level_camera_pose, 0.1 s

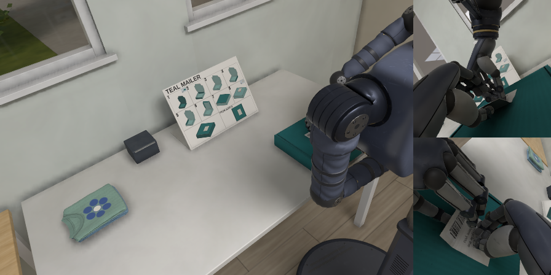R 351 827 954, 0 100 0, -84 0 -55, 3, tips 15 37 125, 21 55 125, 4 56 125, -12 56 122, -27 59 110. L 384 806 909, -56 57 60, 40 82 -41, 26, tips 15 -26 125, 21 -67 126, 4 -67 125, -12 -68 122, -27 -70 109. Base. Camera 902, -9 63 77, 99 14 0
R588707488500600500416500445003t500500500i500500500m500500500r500500500l500500500 L596702477444557560540582459026t500500500i500500500m500500500r500500500l500500500 B500500500

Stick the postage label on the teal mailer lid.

R588708488501600500416501445004i500501500 L596701477444557560540582459026t500499500l499500500
